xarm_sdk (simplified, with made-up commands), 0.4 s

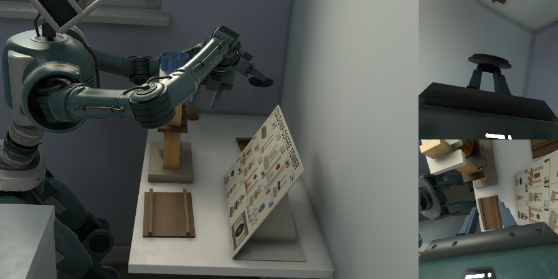R 435 -181 314, -14 36 -92, 97 -11 -19, 45. L 723 179 256, 84 6 -53, -7 100 1, 25. Base. Camera 77 -1622 890, 23 88 -42, 97 -23 6
right.set_servo_cartesian([435.2, -180.9, 313.8, -168.3, -19.7, 79.3])
right.set_gripper_position(349)
left.set_servo_cartesian([723.3, 178.7, 256.2, 178.9, 57.8, -177.2])
left.set_gripper_position(192)
base.move(0.0, 0.0, 0.0)

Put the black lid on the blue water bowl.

right.set_servo_cartesian([435.1, -181.1, 314.0, -168.3, -19.7, 79.3])
left.set_servo_cartesian([677.1, 116.8, 328.3, 179.1, 57.7, -188.2])
left.set_gripper_position(162)
